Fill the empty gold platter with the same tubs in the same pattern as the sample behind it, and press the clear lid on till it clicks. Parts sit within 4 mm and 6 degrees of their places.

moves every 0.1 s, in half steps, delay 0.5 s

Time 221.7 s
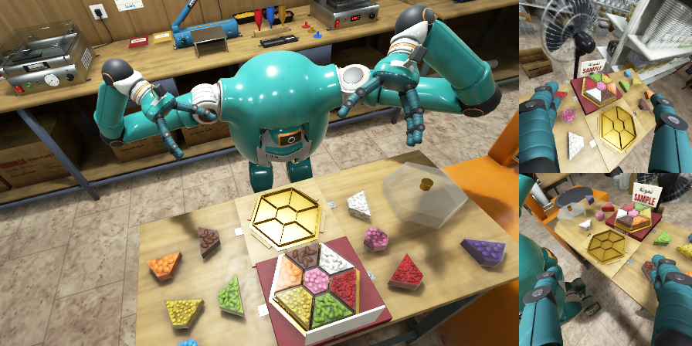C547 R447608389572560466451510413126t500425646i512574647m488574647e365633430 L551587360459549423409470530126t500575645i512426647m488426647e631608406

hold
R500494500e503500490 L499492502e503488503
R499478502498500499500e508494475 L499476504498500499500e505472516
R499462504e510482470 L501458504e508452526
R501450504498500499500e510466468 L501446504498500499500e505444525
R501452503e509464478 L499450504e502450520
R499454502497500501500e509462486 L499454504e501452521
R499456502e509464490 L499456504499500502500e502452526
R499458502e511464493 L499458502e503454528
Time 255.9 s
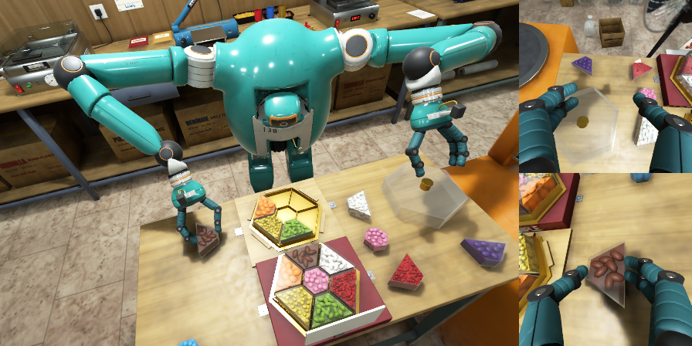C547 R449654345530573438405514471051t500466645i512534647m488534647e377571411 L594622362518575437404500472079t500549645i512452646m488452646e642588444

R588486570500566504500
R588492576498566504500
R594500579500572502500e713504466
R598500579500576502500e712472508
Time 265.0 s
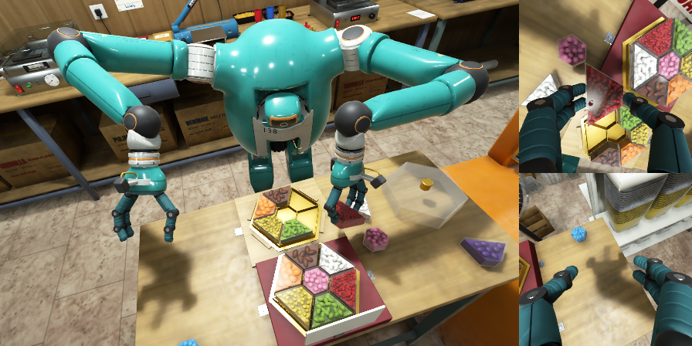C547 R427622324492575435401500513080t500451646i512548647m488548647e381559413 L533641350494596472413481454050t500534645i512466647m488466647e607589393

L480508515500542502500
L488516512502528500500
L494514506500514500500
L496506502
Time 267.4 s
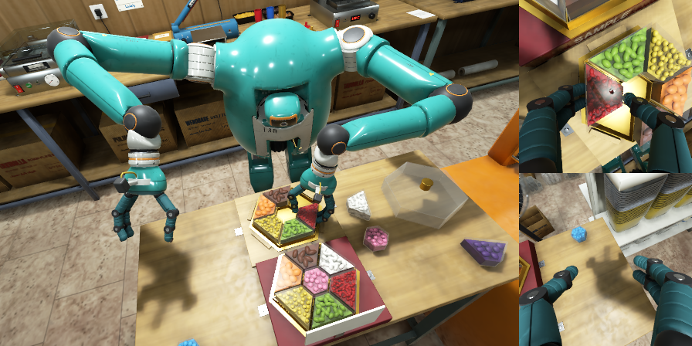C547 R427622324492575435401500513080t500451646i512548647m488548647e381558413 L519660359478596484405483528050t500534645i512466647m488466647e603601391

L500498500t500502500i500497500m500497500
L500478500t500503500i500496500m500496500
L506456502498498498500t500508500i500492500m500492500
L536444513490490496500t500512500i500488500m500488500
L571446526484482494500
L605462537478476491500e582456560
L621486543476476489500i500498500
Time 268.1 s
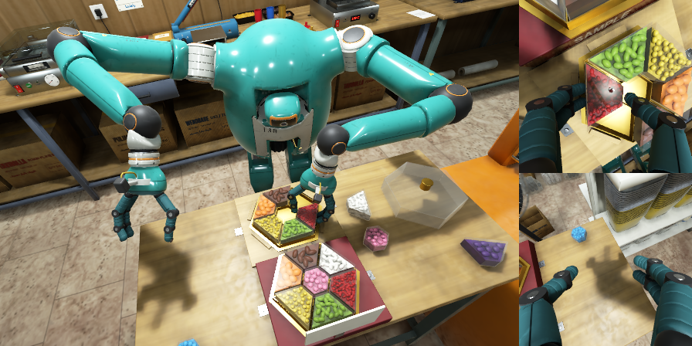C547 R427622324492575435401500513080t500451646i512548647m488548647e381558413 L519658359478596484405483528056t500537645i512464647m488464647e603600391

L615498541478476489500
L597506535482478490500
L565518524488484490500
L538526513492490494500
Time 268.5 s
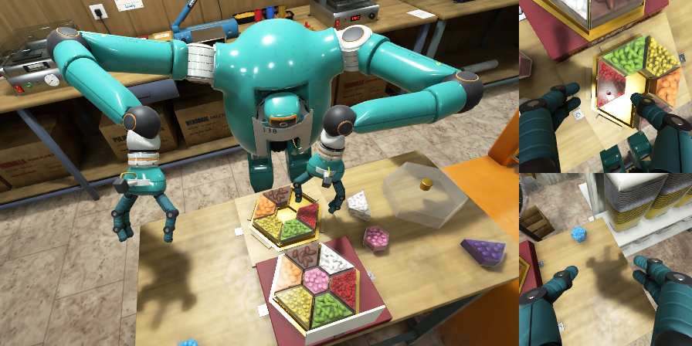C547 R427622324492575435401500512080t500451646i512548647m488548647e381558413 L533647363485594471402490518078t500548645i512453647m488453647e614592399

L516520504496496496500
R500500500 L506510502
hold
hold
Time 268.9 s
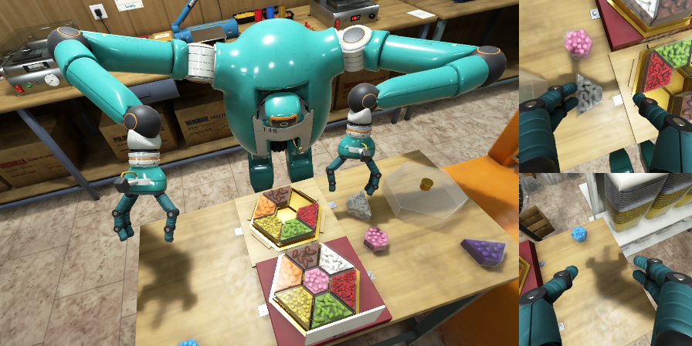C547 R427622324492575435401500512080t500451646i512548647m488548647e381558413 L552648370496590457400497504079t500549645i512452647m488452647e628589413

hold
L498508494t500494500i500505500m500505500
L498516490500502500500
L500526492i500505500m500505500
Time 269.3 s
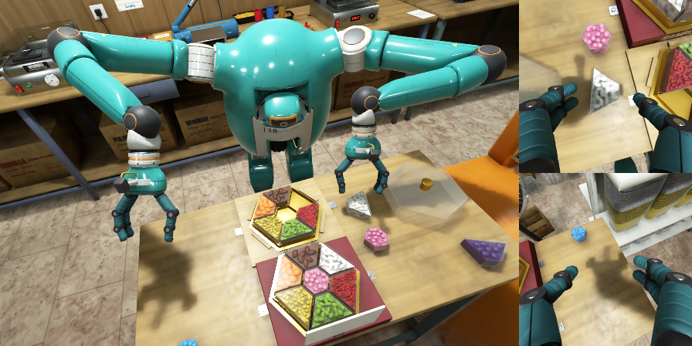C547 R427622324492575435401500513080t500451646i512548647m488548647e381558413 L556651371499589455400500502079t500549645i512452647m488452647e629591414

L500532494498502500500t500495500i500505500m500505500
L500534498t500496500i500505500m500505500
L500532500t500495500i500505500m500505500
L500524500t500495500i500505500m500505500
L500516500t500495500i500505500m500505500e498504498
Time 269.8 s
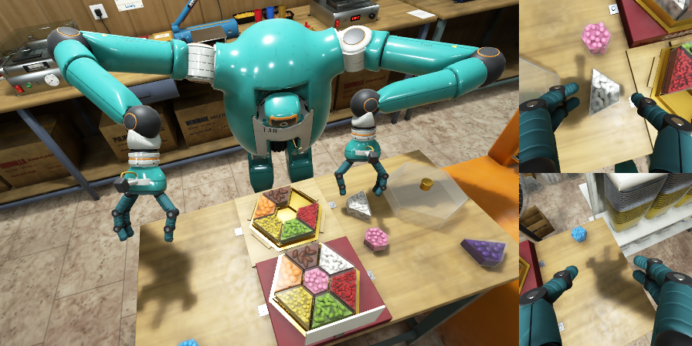C547 R427622324492575435401500513080t500451646i512548647m488548647e381558413 L556654370499589455400500502071t500544645i512456647m488456647e629593414

L500508500t500495500i500505500m500505500
Lt500495500i500505500m500505500
Lt500495500i500505500m500505500
Lt500499500i500501500m500501500
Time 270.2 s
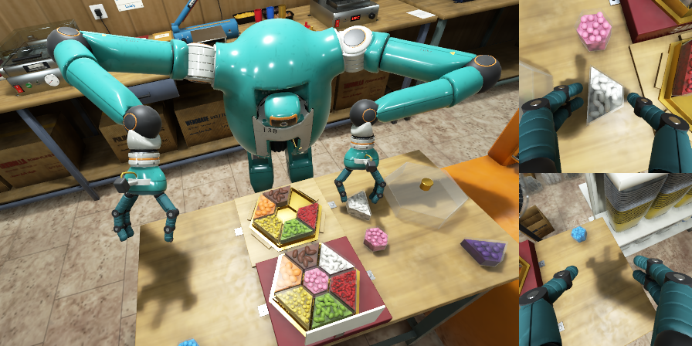C547 R427622324492575435401500513080t500451646i512548647m488548647e381558413 L556661369499589454400500503060t500539645i512461647m488461647e629598414

Lt500496499i500503499m500503499
Lt500492499i500506499m500506499
L500496500t500491499i500507499m500507499
L498486500t500491498i500508499m500507499
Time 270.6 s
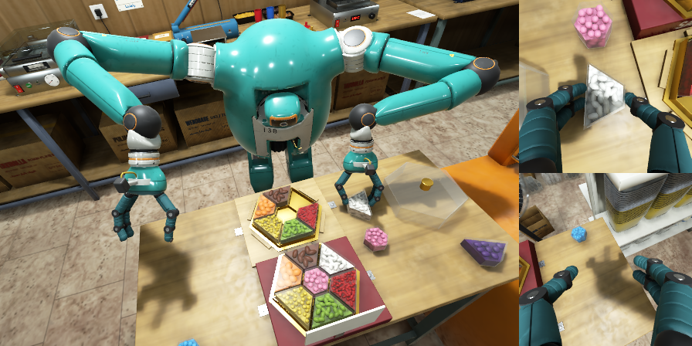C547 R427622324492575435401500513080t500451646i512548647m488548647e381558413 L556662369499589454400500503051t500534645i512466647m488466647e628597414

L494462500500496500500t500491498m500508499
L482438502500488500500
L448422505500468500500
L412422510502448500500e381474383
L380444513502436498500e328452367
L364470514502432498500e297428388
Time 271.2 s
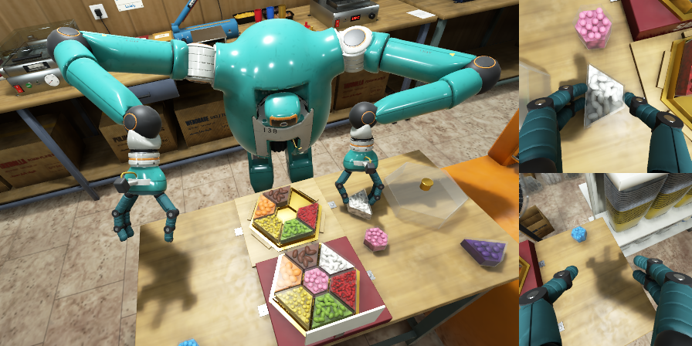C547 R427622324492575435401500513080t500451646i512548647m488548647e381558413 L555658369499589454400500502050t500533645i512467647m488467647e628595413

L370486516500434498500e302420427
L394498515500440498500e335432464
L428510510498456500500e386456487
L460518505500472500500e436486496
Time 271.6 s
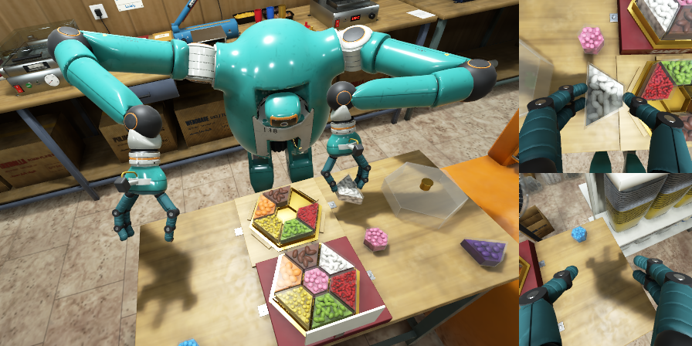C547 R427622324492575435401500513080t500451646i512548647m488548647e381558413 L539644371513589457405499469049t500533645i512467647m488467647e606588392

L482514502500486502500
L494506500
hold
hold
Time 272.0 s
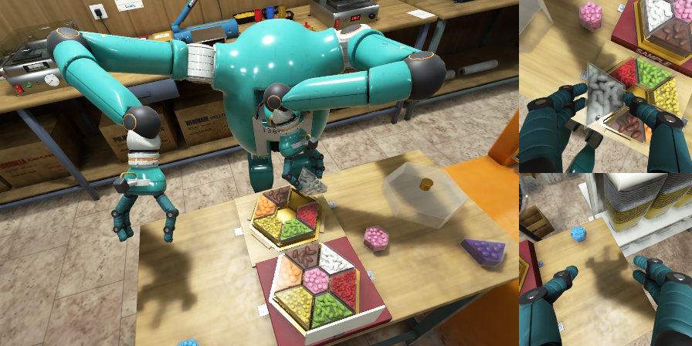C547 R427622324492575435401500513080t500451646i512548647m488548647e381558413 L516643374531589466427500432049t500533645i512467647m488467647e570574382

hold
L498512496500502502500
L496524492
L496532492
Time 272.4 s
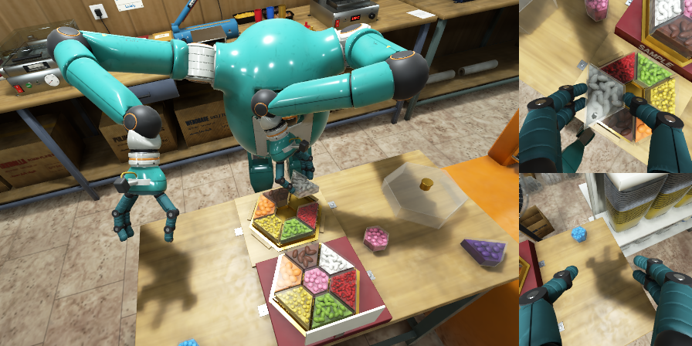C547 R427622324492575435401500513080t500451646i512548647m488548647e381558413 L513645375533589468431500428049t500533645i512467647m488467647e566575381

L498534496502502500500
L500534500
L500532502
L500526502
L500522500
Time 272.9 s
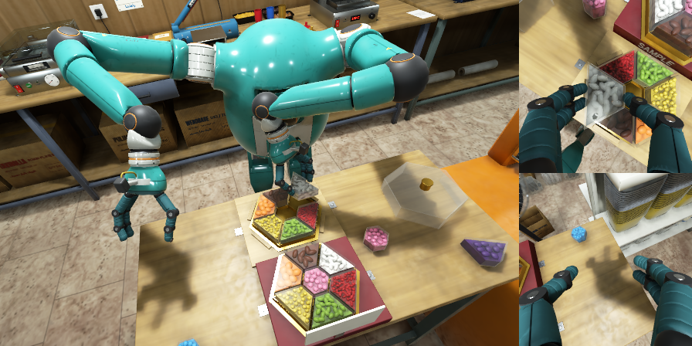C547 R427622324492575435401500513080t500451646i512548647m488548647e381558413 L513648374532589468430499428049t500533645i512467647m488467647e566578381

L500518500
L500512500
hold
L500502500
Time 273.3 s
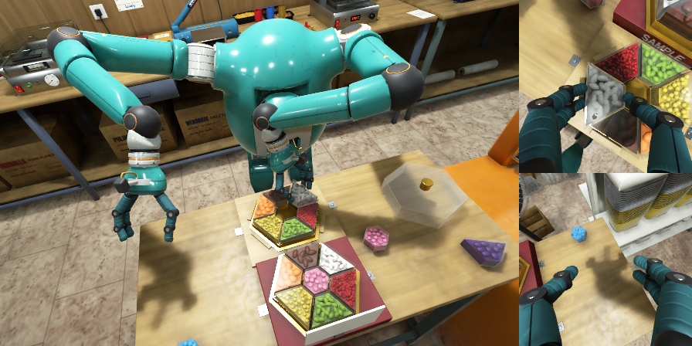C547 R427622324492575435401500513080t500451646i512548647m488548647e381558413 L513656374532590469430500429049t500533645i512467647m488467647e565582380

hold
hold
Lt500493499i500505499m500505499
L500500500t500498500i500502500m500502500
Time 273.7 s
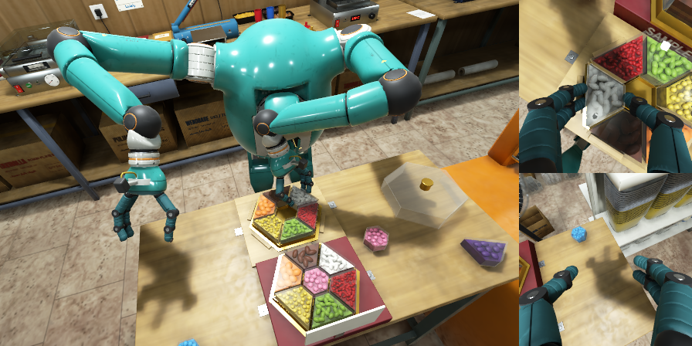C547 R427622324492575435401500513080t500451646i512548647m488548647e381558413 L513659373531590469430500429049t500533645i512467647m488467647e565584380

Lt500501500i500499500m500499500
L500498500t500502500i500498500m500498500
L500482500t500503500i500497500m500497500
L504464496500496502500t500504500i500496500m500496500
L522448483504484506500t500512500i500489500m500489500
L547446467510470512500t500512500i500488500m500488500
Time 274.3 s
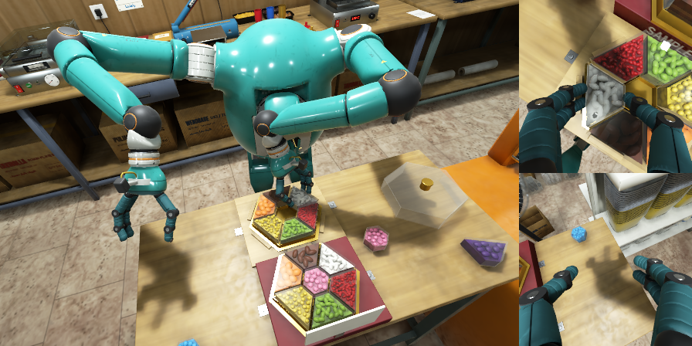C547 R427622324492575435401500513080t500451646i512548647m488548647e381558413 L513659373531590469430500429051t500535646i512466647m488466647e565584380

L575462448514458518500
L596486435515450520500
L604498429513448522500
L604500427509450522500
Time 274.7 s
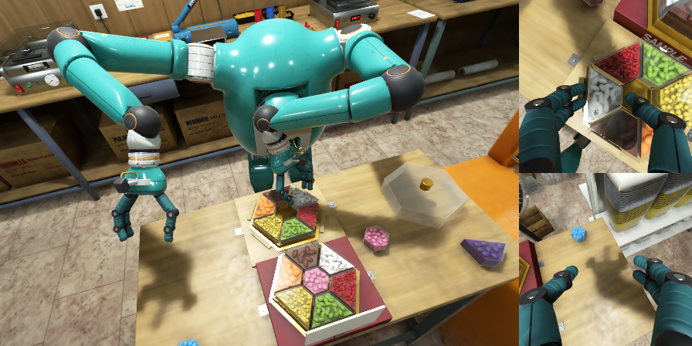C547 R427622324492575435401500513080t500451646i512548647m488548647e381558413 L515652372531590471434499425062t500540646i512461647m488461647e569580381

L606500429505452522500
L602500433503452524500
L588504440501454524500
L571508452499458520500
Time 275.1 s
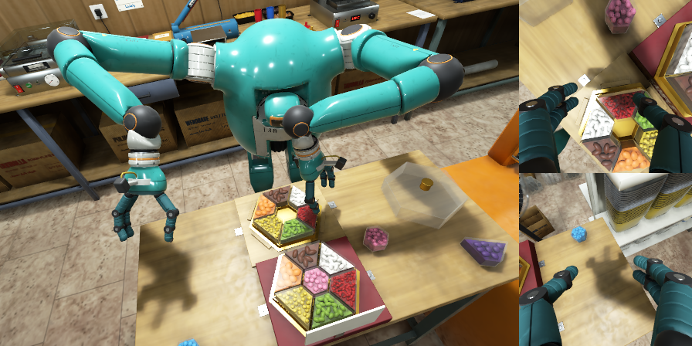C547 R427622324492575435401500512080t500451646i512548647m488548647e381558413 L537647357522597492468500405080t500549646i512452647m488452647e591580386

L545518471500472514500
L522526485500484508500
L508522494
L502510498
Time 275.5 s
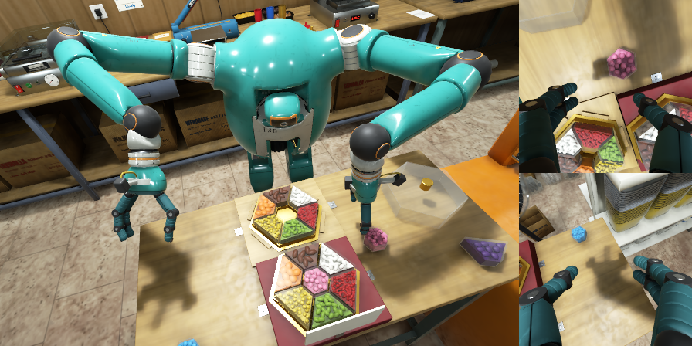C547 R427622324492575435401500512080t500451646i512548647m488548647e381558413 L555648345507600500499500400080t500549646i512452647m488452647e608584394

Le500492500
hold
hold
hold
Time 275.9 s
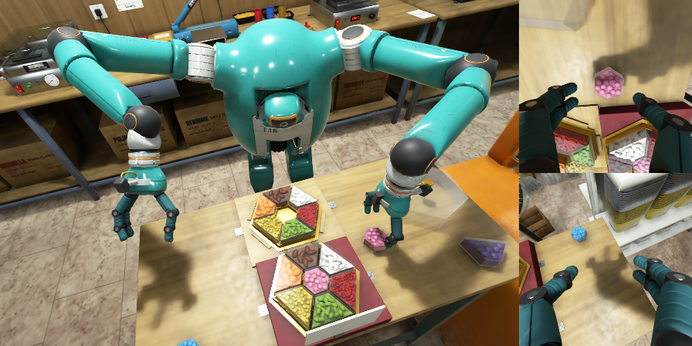C547 R427622324492575435401500513080t500451646i512548647m488548647e381558413 L561652341499600501513501401080t500549646i512452647m488452647e612587396

L498508500t500495500i500504500m500504500
L498516498500502500500t500494500m500505500
L498522498500504498500i500504500
L498524500i500505500m500505500
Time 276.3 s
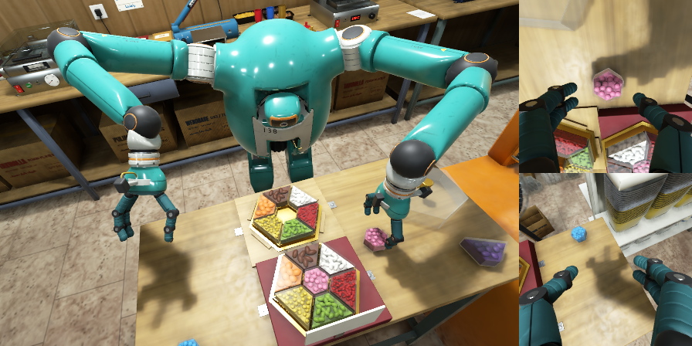C547 R427622324492575435401500513080t500451646i512548647m488548647e381558413 L561652341500600500513500401080t500549646i512452647m488452647e612586396

L498524500t500496500i500505500m500505500
L500520500t500496500i500505500m500505500
L500514500t500495500i500505500m500505500
L500508500t500495500i500505500m500505500
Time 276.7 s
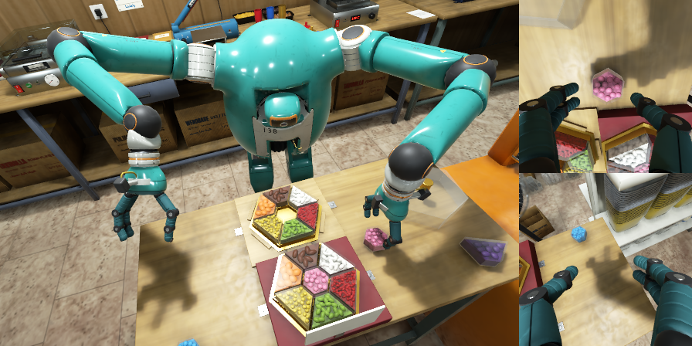C547 R427622324492575435401500513080t500451646i512548647m488548647e381558413 L561655341500600500512500401071t500544646i512455647m488456647e611587396

Lt500495500i500505500m500505500
Lt500495500i500505500m500505500
Lt500495500i500505500m500505500
Lt500495500i500505500m500505500
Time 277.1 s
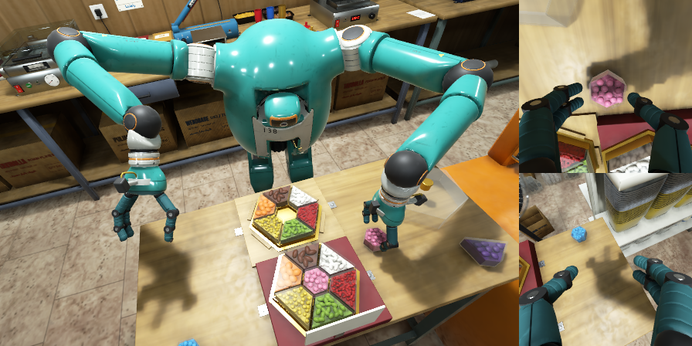C547 R427622324492575435401500513080t500451646i512548647m488548647e381558413 L561660341501600500511500401060t500539646i512462647m488462647e611590395

Lt500498499i500502499m500502499
Lt500494499i500504499m500504499
L500496500t500491498i500506499m500506499
L500488500t500490498
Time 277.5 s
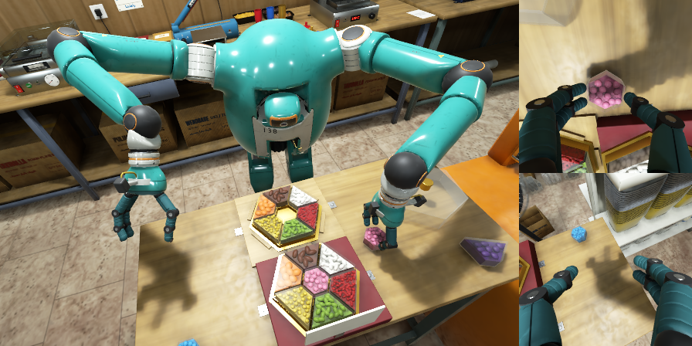C547 R427622324492575435401500513080t500451646i512548647m488548647e381558413 L561660341501600500511500401051t500534646i512466647m488467647e611590395

L496468502500502500500t500490498i500507499m500507499
L486448506500508500500i500508499m500508499
L462434515500522502500
L435432526500534502500
L411442536500540500500
L395458541500542500500
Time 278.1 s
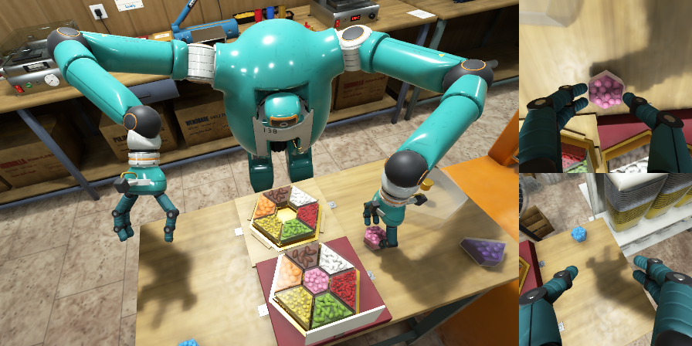C547 R427622324492575435401500513080t500451646i512548647m488548647e381558413 L561657341501600500511500401049t500533645i512466647m488467647e611588396

L389476545500544500500
L387488545500544500500
L387496545500544500500
L389498545500544502500e421494472
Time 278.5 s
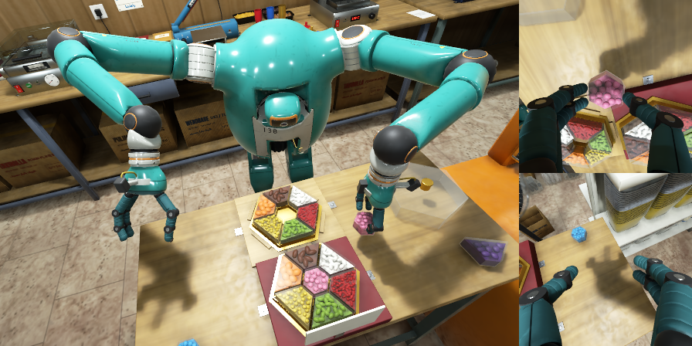C547 R427622324492575435401500513080t500451646i512548647m488548647e381558413 L548643346500600500489500401049t500533645i512467647m488467647e606582393

L401498539502542502500
L419500532502538502500
L445512523500528500500
L468518513500518500500
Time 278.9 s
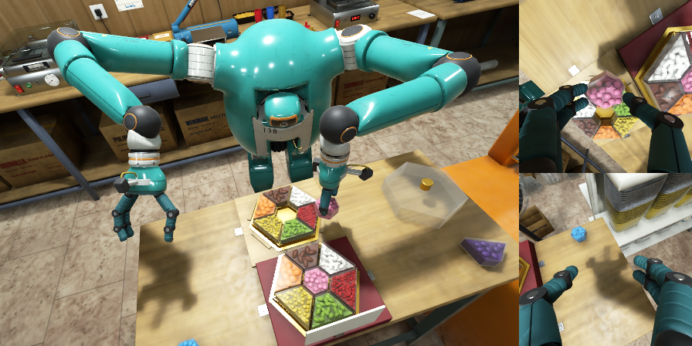C547 R427622324492575435401500513080t500451646i512548647m488548647e381558413 L523640356501600500457500410049t500533645i512467647m488467647e592581386

L486514506500510502500
L496508502
hold
L500500500
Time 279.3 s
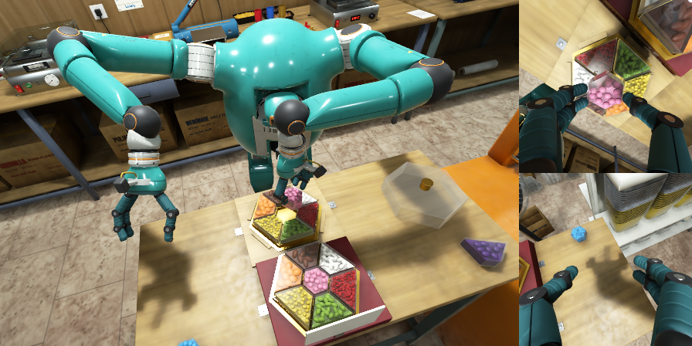C547 R427622324492575435401500513080t500451646i512548647m488548647e381558413 L505641363500600500434500425049t500533645i512467647m488467647e578581382

hold
hold
L500512494500502500500
L500526490500504502500
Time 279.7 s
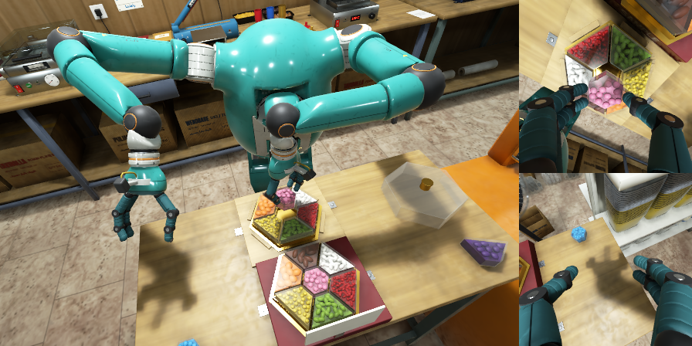C547 R427622324492575435401500513080t500451646i512548647m488548647e381558413 L504643364500600500431500428049t500533645i512467647m488467647e577582382

L500534492
L502536496
L500534500
L500530502
L500522500
L500514500
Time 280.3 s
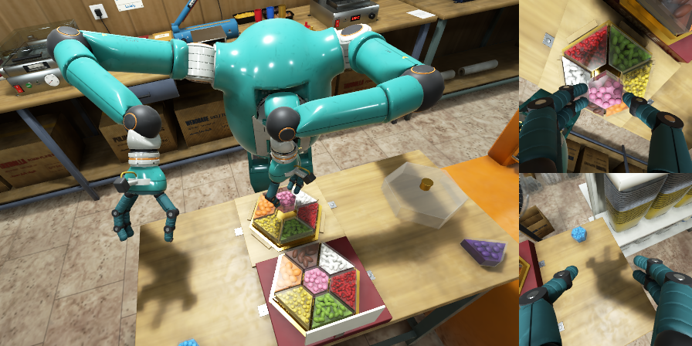C547 R427622324492575435401500513080t500451646i512548647m488548647e381558413 L504646362499600500430499429049t500533645i512467647m488467647e577585381

L500508500
hold
hold
hold
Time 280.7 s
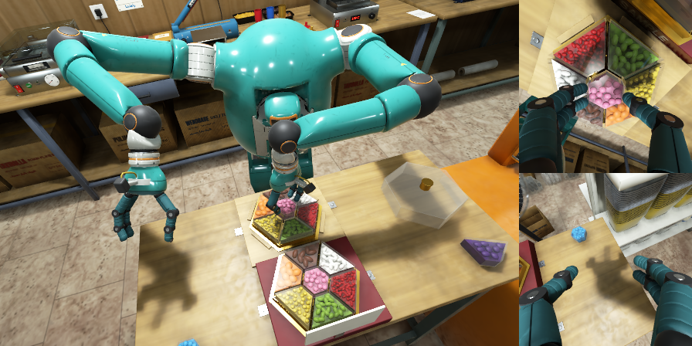C547 R427622324492575435401500513080t500451646i512548647m488548647e381558413 L504653362499600500429499429049t500533645i512467647m488467647e577589381

L500500500t500495499i500504499m500504499
L500502500t500499500i500501500m500501500
Lt500502500i500498500m500498500
L500498500t500503500i500497500m500497500
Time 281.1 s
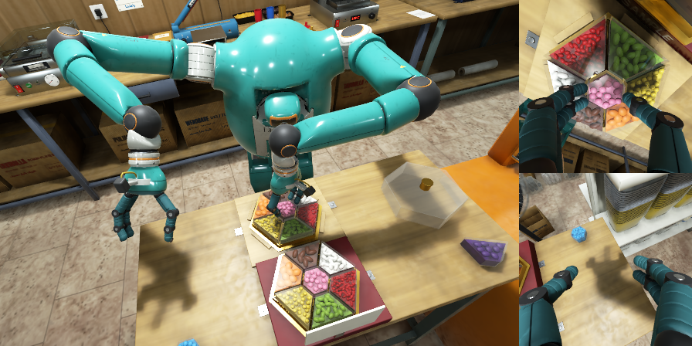C547 R427622324492575435401500513080t500451646i512548647m488548647e381558413 L504655362499600500429499429049t500533645i512467647m488467647e577589381

L502480500502502500500t500503500i500496500m500496500
L510456500500506500500t500505500i500495500m500495500
L538438505500524500500
L572434512500544500500t500502500i500498500
L604456519500560500500
L627482521500566500500
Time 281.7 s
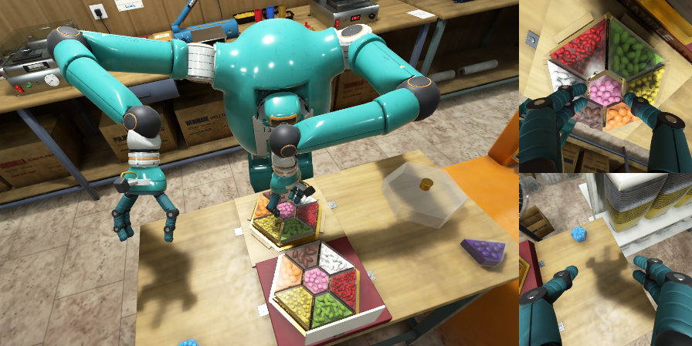C547 R427622324492575435401500513080t500451646i512548647m488548647e381558413 L504652362499600501429500430056t500537646i512464647m488464647e577589381

L637498522500566500500
L639500522500564500500
L637500524500560500500e608494583
L637500524500560500500e601488595
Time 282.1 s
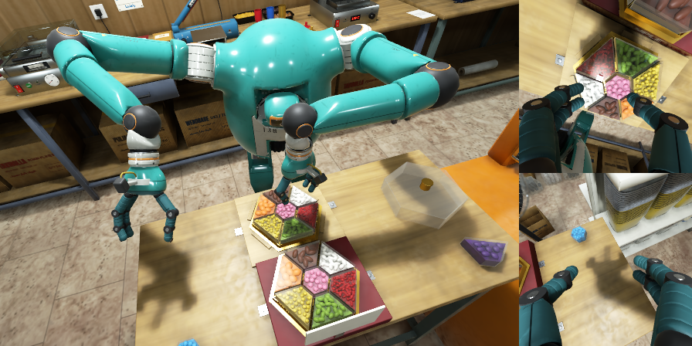C547 R427622324492575435401500512080t500451646i512548647m488548647e381558413 L521641365499600500409499459061t500540646i512461647m488461647e591582385

L637500524500562500500e589488602
L637500524500562500500e577486608
L637500524500562500500
L633500522500564500500
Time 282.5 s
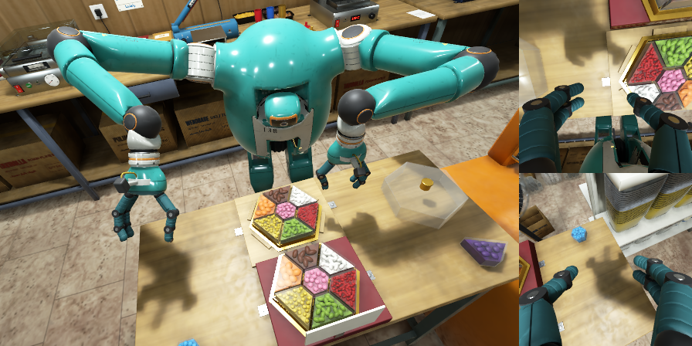C547 R427622324492575435401500512080t500451646i512548647m488548647e381558413 L552641370499600500400499504062t500540646i512461647m488461647e616582401

L620500519500564500500
L598502515500558500500
L568508510500546498500
L544516505500532498500
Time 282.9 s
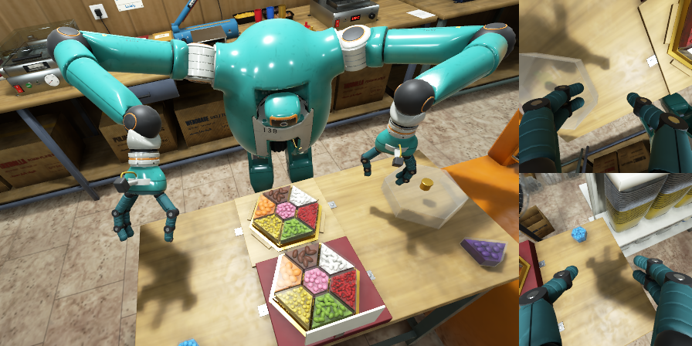C547 R427622324492575435401500512080t500451646i512548647m488548647e381558413 L578641375499600500410499543062t500540646i512461647m488461647e634579425

L522514503500516500500
hold
hold
L500500500
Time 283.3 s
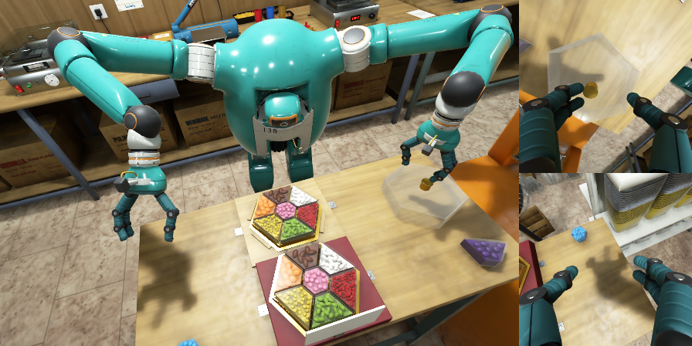C547 R427622324492575435401500512080t500451646i512548647m488548647e381558413 L601642378500600500437500578062t500540646i512461647m488461647e640576441

L500500500
hold
Lt500496500i500504500m500504500
L502506492498502498500t500495500i500505500m500505500
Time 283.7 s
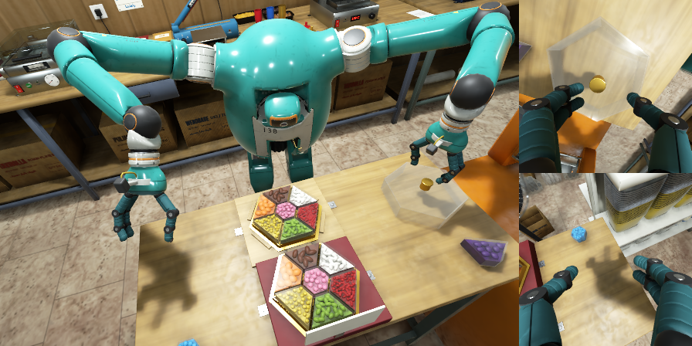C547 R427622324492575435401500513080t500451646i512548647m488548647e381558413 L603644379500600500440500580062t500540646i512461647m488461647e640576443

L504514486t500495500i500505500m500505500
L504526488498502498500t500495500i500505500m500505500
L502532492t500495500i500505500m500505500
L500534498t500495500i500505500m500505500
L500530500t500495500i500505500m500505500
L500524500t500495500i500505500m500505500
L500514500t500495500i500505500m500505500
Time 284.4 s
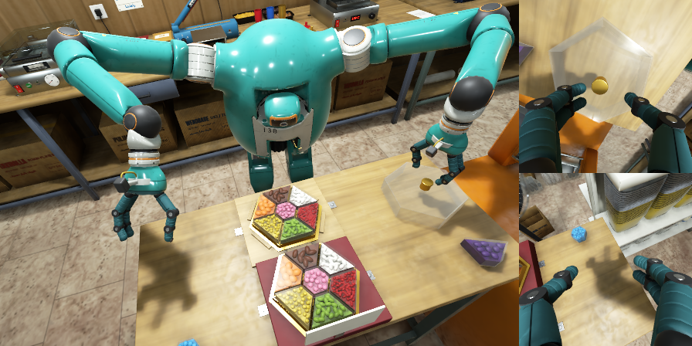C547 R427622324492575435401500513080t500451646i512548647m488548647e381558413 L603646377501600499441501581052t500535646i512466647m488465647e640578441

L500506500t500495500i500505500m500505500
Lt500495500i500505500m500505500
Lt500495500i500505500m500505500
Lt500495500i500505500m500505500
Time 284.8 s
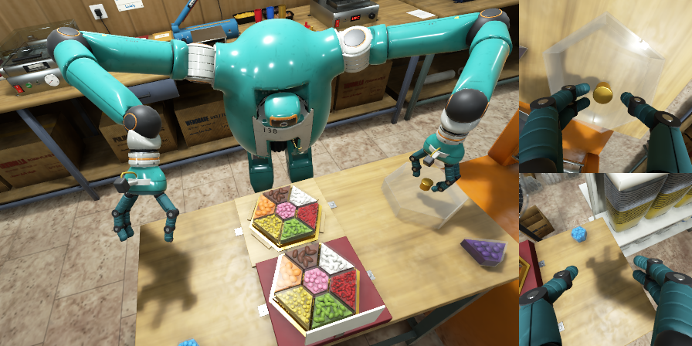C547 R427622324492575435401500513080t500451646i512548647m488548647e381558413 L603653376501600499441501581039t500528646i512472647m488472647e640580440

Lt500495500i500505500m500505500
Lt500495500i500505500m500505500
Lt500497500i500502500m500506500
Lt500496499i500503499m500503499
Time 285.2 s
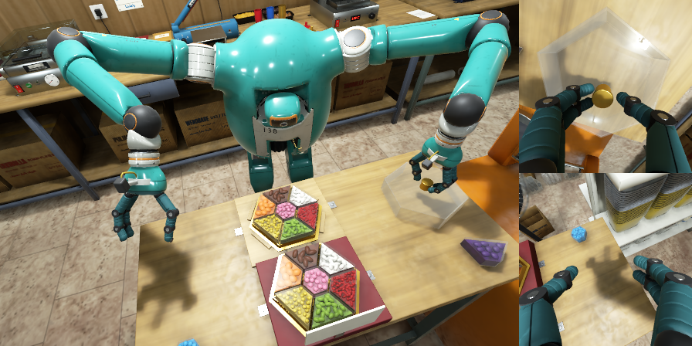C547 R427622324492575435401500513080t500451646i512548647m488548647e381558413 L603654376501600499441502581029t500523646i512477647m488477647e640580440

Lt500488495i500510496m500509496
Lt500480491i500515494m500514494
L500496500t500479490i500517494m500516494
L498486500t500479490m500516494
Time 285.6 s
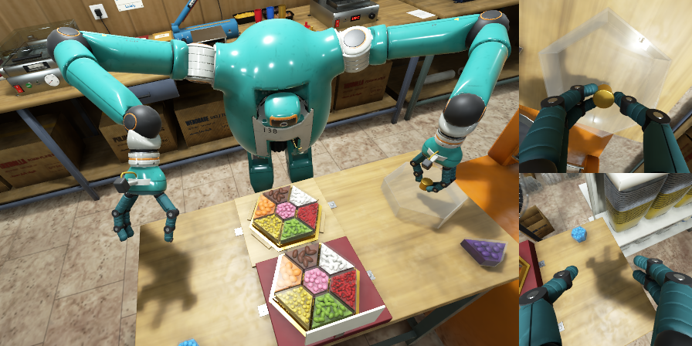C547 R427622324492575435401500513080t500451646i512548647m488548647e381558413 L603654376501600499441502581020t500519646i512481647m488482647e640580440

L492464498500502500500
L482442498500504500500i500517494e494476496
L450428495500506500500e489480476
L416424490502510500500
L388438485502512500500
